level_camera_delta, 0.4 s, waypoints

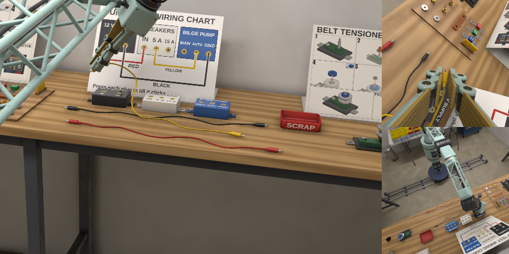R -248 444 1584, -56 82 14, -28 -35 89, 11. Camera 586, 3 37 93, 100 -7 0

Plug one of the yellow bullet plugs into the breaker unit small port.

R594486488522468464490
